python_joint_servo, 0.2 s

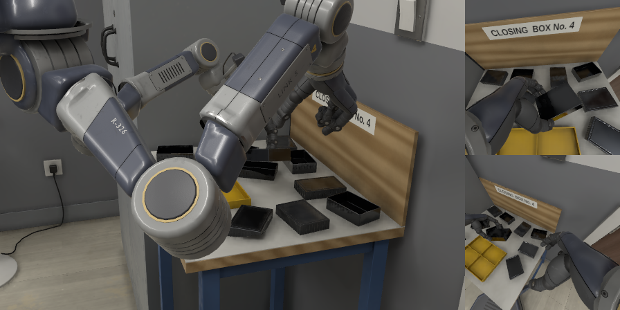R joints 70 71 -51 96 88 -96 32, 457 -297 252, -18 50 -85, 98 1 -21, 79, tips 15 0 124, 24 94 125, 6 95 125, -10 40 66, -21 39 60. L joints -63 62 74 90 -33 -81 -1, 543 -18 101, -11 -47 -88, -98 -10 18, 58, tips 15 -11 125, 24 -84 125, 6 -84 125, -10 -42 56, -22 -42 51. Torso joints 578. Base. Camera -38 -952 514, 45 81 -37, 88 -48 1
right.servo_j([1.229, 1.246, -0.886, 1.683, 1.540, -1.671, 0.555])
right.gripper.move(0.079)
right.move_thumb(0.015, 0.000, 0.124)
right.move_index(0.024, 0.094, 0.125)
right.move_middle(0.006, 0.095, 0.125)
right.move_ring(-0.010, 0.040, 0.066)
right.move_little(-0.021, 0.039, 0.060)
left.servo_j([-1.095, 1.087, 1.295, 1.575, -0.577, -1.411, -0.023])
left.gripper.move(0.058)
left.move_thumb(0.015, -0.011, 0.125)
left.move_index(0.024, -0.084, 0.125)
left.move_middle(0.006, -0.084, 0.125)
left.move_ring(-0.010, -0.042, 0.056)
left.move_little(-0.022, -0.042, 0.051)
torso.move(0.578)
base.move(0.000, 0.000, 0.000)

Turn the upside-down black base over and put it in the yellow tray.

right.servo_j([1.135, 1.101, -0.920, 1.645, 1.580, -1.570, 0.682])
right.move_thumb(0.015, 0.001, 0.124)
right.move_middle(0.006, 0.094, 0.125)
right.move_ring(-0.010, 0.041, 0.066)
left.servo_j([-1.089, 1.120, 1.446, 1.682, -0.426, -1.471, 0.006])
left.gripper.move(0.043)
left.move_thumb(0.016, -0.024, 0.123)
left.move_index(0.024, -0.076, 0.125)
left.move_middle(0.006, -0.077, 0.124)
left.move_little(-0.022, -0.042, 0.050)
